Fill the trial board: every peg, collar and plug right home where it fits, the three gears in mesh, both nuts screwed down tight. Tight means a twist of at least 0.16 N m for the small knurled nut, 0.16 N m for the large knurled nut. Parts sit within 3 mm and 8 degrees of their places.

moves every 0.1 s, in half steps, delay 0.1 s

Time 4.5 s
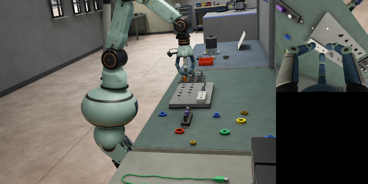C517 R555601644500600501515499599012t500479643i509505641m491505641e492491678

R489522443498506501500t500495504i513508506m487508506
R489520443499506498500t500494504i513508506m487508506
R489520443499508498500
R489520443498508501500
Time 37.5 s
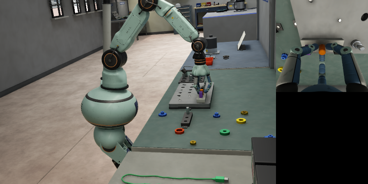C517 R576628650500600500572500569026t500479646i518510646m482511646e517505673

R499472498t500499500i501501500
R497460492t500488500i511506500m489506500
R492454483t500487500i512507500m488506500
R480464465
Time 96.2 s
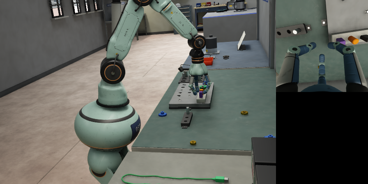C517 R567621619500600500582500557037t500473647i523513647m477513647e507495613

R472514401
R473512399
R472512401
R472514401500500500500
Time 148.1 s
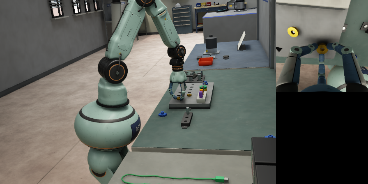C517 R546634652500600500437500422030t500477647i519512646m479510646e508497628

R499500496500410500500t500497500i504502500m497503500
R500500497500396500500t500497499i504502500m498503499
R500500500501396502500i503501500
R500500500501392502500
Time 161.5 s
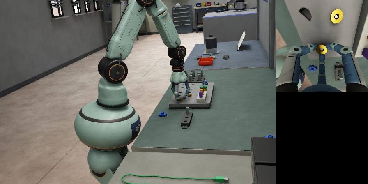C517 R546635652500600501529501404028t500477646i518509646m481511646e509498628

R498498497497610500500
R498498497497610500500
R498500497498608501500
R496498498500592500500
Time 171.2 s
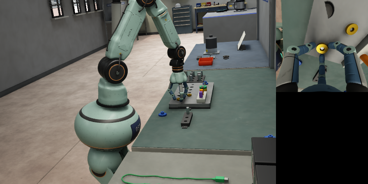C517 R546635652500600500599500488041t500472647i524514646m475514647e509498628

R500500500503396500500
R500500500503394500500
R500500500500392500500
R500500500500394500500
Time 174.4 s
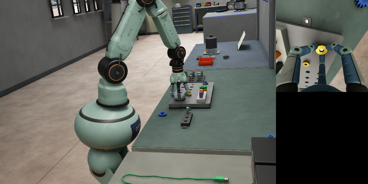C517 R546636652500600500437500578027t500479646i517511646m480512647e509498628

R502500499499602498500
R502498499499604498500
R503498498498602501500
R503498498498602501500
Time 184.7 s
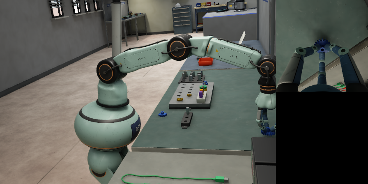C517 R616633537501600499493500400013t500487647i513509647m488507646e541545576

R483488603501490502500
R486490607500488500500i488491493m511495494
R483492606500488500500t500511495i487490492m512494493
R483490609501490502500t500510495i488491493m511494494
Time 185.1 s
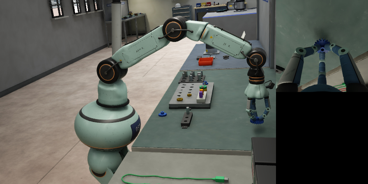C517 R613631557501600499501499400013t500487647i514508647m488507646e539530588

R485490605501490502500t500509496i489492494m509495495
R486490607501488502500
R483490606501488502500
R485492605500490500500
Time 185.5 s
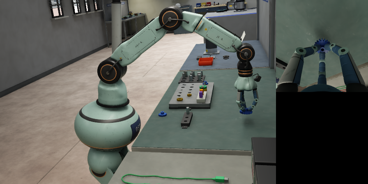C517 R609629584500600499510499401013t500487647i514508647m489507646e536522599

R485492605500490500500
R484490608501488502500
R484490608501488502500
R483492606500488500500
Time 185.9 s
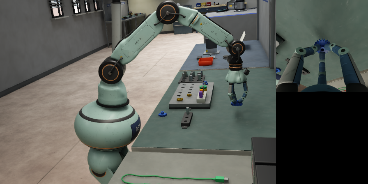C517 R606627604500600499517499402013t500487647i514508647m489507646e533517610

R484490608500488500500
R484490608503490500500
R484492608503490500500
R485492605500488500500
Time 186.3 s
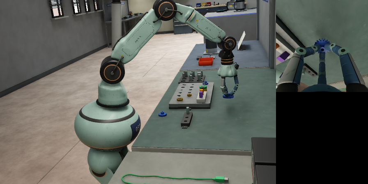C517 R603625628500600499526499403013t500487647i514508647m489507646e531514620

R485492605500488500500
R486490607501490502500
R485492605501490502500
R483492606502488499500t501509496i488492494m508495496
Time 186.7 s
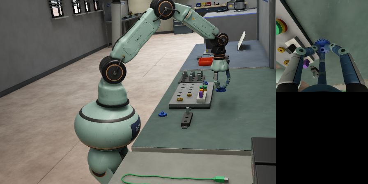C517 R600623651500600499534499406013t500487647i514508647m489507646e530514630

R485492605502488499500
R485492605501490502500
R484492608501490502500
R486492607500488500500
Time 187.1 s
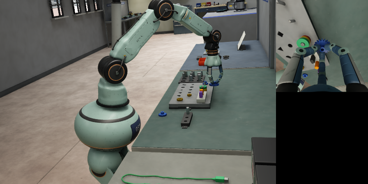C517 R596621675500600499541499409013t500487647i514508647m488507646e529517641

R486492607502488499500
R485494605502488499500
R486502591500490500500
R490512573500494500500
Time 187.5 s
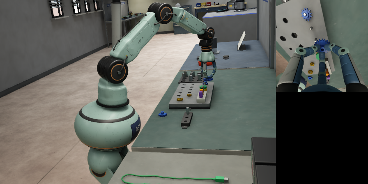C517 R593620700500600499550499413013t500487647i514508647m488507646e529523653

R494522548503496500500
R497526525
R497520510500498500500
R500512503
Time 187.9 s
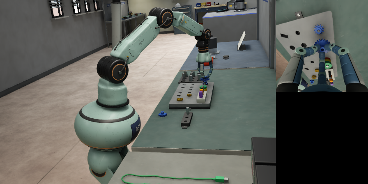C517 R592625707500600500552500414013t500487647i514508647m488507646e530528657

R500504500
hold
hold
hold
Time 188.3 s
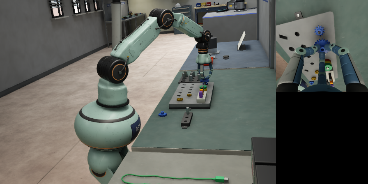C517 R592625707500600499552499415013t500487647i514508647m488507646e530528658

hold
R498504501500496500500
R500508503500492500500
R500510503
R500510500500498500500
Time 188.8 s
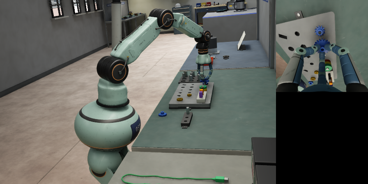C517 R592627708500600499555499417013t500487647i514508647m488507646e530529658

R499512498
R499512498
R500512500
R499512498
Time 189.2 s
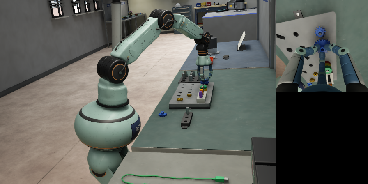C517 R592629708500600499556499417013t500487647i514508647m488507646e530530658

R499512498
R500510500t501509496i487491493
R500510500t501511495i486490492m510494495
R499510498t501510495i486491492m509495495
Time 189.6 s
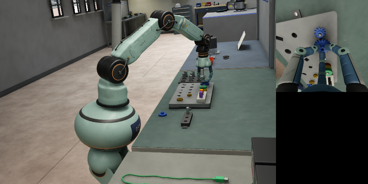C517 R592632708500600499556499417013t500487647i514508647m488507646e531531659

R499512498t501509496i488492493m508496496
R499512498t501510495m509495495
R499508498t501511495i486490492m510494494
R499504498t501512494i484489490m512493493
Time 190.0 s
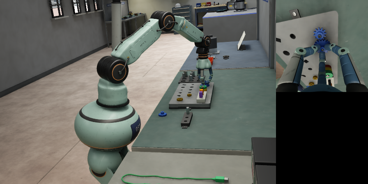C517 R592634708500600499556499417013t500487647i514508647m488507646e531532659

Rt501512494i485490491
Rt501512494
Rt501511495i486491492m510494494
Rt500505498i494496497m505497498
R500500500t500499500i501500500m499500500
Rt500497500i502501500m498501500
Rt500496500i503502500m496502500
Rt500492500i506503500m493504500
Rt500494500i506503500m495503500
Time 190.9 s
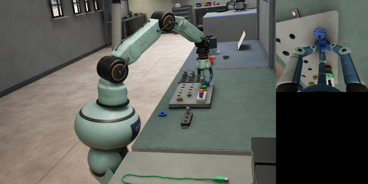C517 R592634707500600499556499417021t500482647i517510647m484509646e531532659

Rt500495499i506503499
R500500500
R500498500t500499500i499500500
R500492500t500501500i497499500
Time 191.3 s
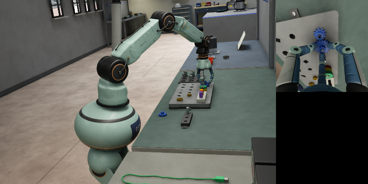C517 R591634707500600499556499417031t500477646i522513646m481511646e531532659

R500480500
R500472500t500501500i498499500
R500470500
R500472500
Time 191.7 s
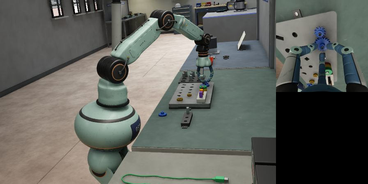C517 R591628707500600499556499417028t500478646i519511646m481511646e530529658

R500482500
R500492500
R500496500
hold
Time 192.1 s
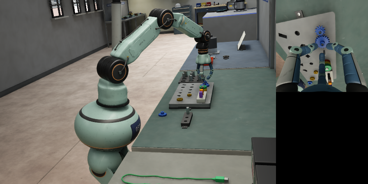C517 R591626707500600499556499417028t500478646i519511646m481511646e530528658

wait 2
B500501500
B499504500
B498507500
R500502503 B497511500
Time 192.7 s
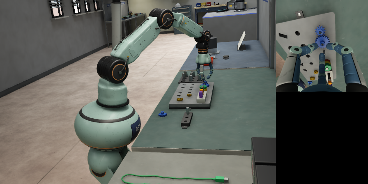C517 R592626708500600499556499417028t500478646i519511646m481511646e530528659

B496514500
B495517500
B494520500
B493523500
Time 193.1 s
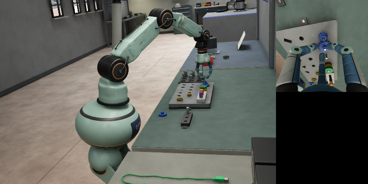C517 R591626715500600499556499417028t500478646i519511646m481511646e530528667

B492526500
B492528500
B492530500
B491533500
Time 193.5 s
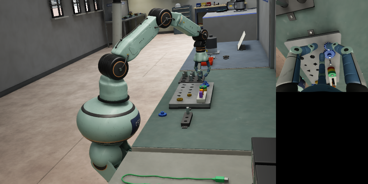C517 R591626727500600499556499417028t500478646i519511646m481511646e529528679

B490535500
B489535500
B489537500
B489538500
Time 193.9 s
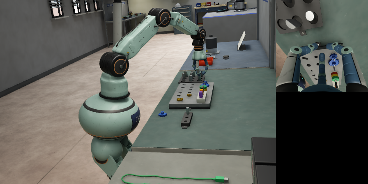C517 R591626743500600499556499417028t500478646i519511646m481511646e529528696

B489538500
B489539500
B489539500
B489538500
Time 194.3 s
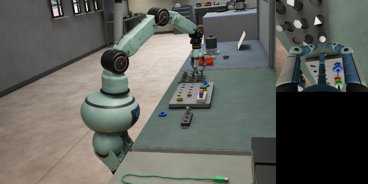C517 R591626761500600499556499417028t500478646i519511646m481511646e529528713

B489538500
B489537500
B489537500
B490535500
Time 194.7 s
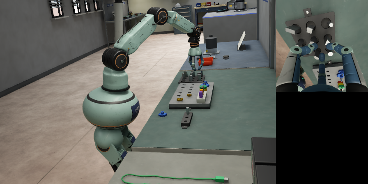C517 R591626778500600499556499417028t500478646i519511646m481511646e529528730

B491533500
B491531500
B492529500
B492526500
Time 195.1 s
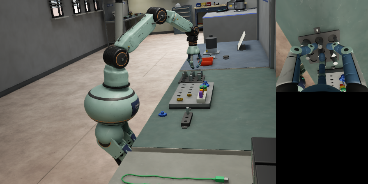C517 R591626793500600499556499417028t500478646i519511646m481511646e529528745

B493524500
B494521500
B495517500
B496515500
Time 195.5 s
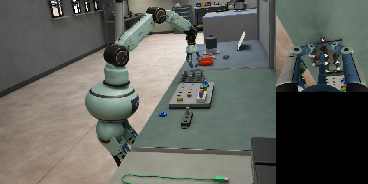C517 R590626804500600499556499417028t500478646i519511646m481511646e529528754

B497512500
B497508500
B498505500
hold
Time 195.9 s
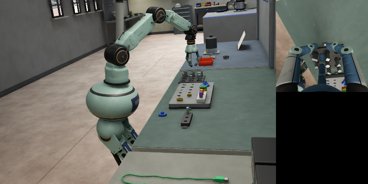C517 R590626808500600499556499417028t500478646i519511646m481511646e528528759

hold
hold
hold
hold
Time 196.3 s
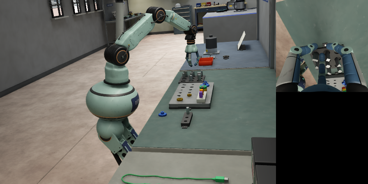C517 R590626808500600499556499417028t500478646i519511646m481511646e529528759

R502500499
R502500496500498500500m501500500
R506500488500492500500t500504499i496497498m505497498
R511498479500486500500t500500501i500499500m500499500
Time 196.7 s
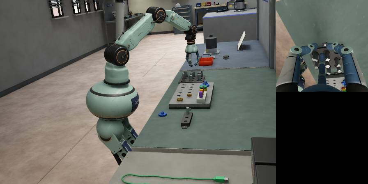C517 R591626806500600499559499419023t500480646i517510646m484510646e529528758

R520498467500478500500t500504499i495497498m505497498
R524498456500472500500t500499500i502501501m499501501
R528498451501470502500t500504499i496498499m504498499
R530498447501468502500t500499500i501501501m498501501
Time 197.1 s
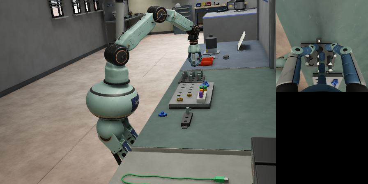C517 R597625797500600500574500433020t500482646i516509645m485509646e531527753

R530500447500466500500t500499501
R527500449502466499500
R523504457500472500500
R517508467500480500500
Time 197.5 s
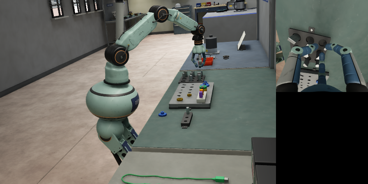C517 R602626788500600500587500450023t500480647i517510646m483510646e533527748

R513512480500488500500
R506512491500494500500
R502508496
hold
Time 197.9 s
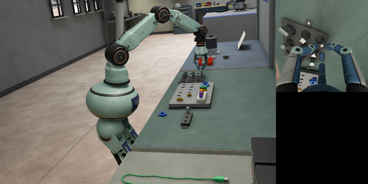C517 R603628785500600500590500455023t500480647i517510646m483510646e534528747

R500502500
hold
hold
hold
R500504500
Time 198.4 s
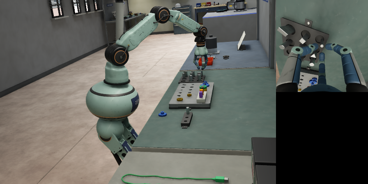C517 R603628785500600500589500455023t500480647i517510646m483510646e534528747

R500508500
R499518498
R499526498t500506500i497498501m504498501
R500526500
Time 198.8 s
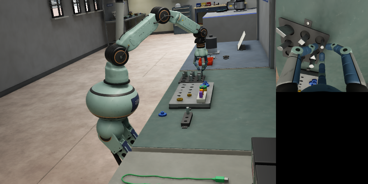C517 R603632785500600500589500455022t500481647i517510646m484510647e535529747

R500520500t500506500i496498500m504497500
R500512500t500506500i495497500m506497500
R500506500t500506500i495497500m505497500
Rt500506500i495497500m505497500
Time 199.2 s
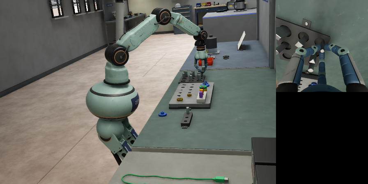C517 R603635785500600500589500455009t500489647i512507647m489507648e536531748

R500502500t500503499i496498498m504498498
Rt500507496i491494494m510494494
Rt500511493i485491490m515491490
Rt500512493i484491490m516491490
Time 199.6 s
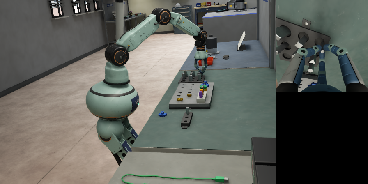C517 R603635785500600500589500455007t500490647i511506647m490506647e536531748

R500498500
R500494500
R500480500
R500466500
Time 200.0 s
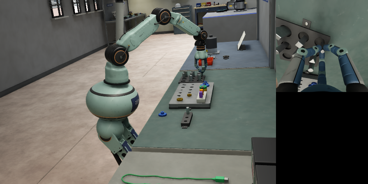C517 R603633785500600500589500455006t500490647i511506647m490506647e536530747

R499452498
R497442492
R487448477
R477462460
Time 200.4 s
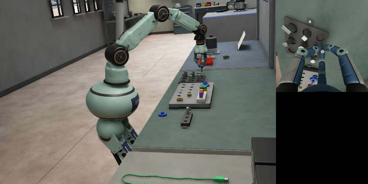C517 R602622782500600500589500455006t500490647i511506647m490506647e532523745

R464478437
R455492421
R450500412
R448504409
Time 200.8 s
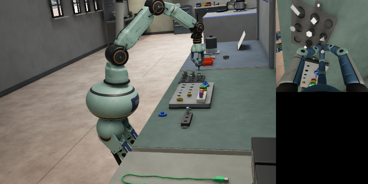C517 R591620764501600500589500455006t500490647i511506647m490506647e525512735

R447504407
R446504410
R448504412
R448504409
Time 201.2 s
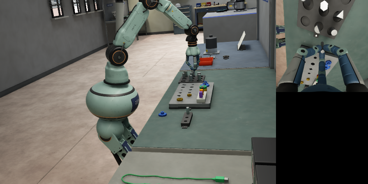C517 R579621744501600500589500455006t500490647i511506647m490506647e517503725

R448504409
R447504407
R448504409
R449504410
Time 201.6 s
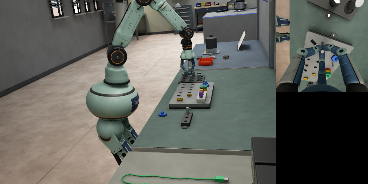C517 R569622726500600500589500455006t500490647i511506647m490506647e509497717

R449504410
R449504413
R456508426
R464510440
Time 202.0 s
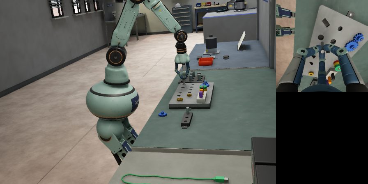C517 R558623707501600500589500455006t500490647i511506647m490506647e502494710

R477512460
R489512479
R496510491
R500506497
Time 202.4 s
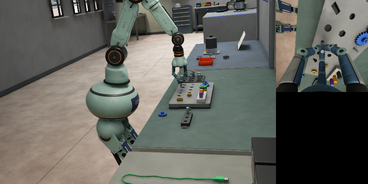C517 R555625701500600500589500455006t500490647i511506647m490506647e502494708

hold
hold
hold
R500502500
R502506499
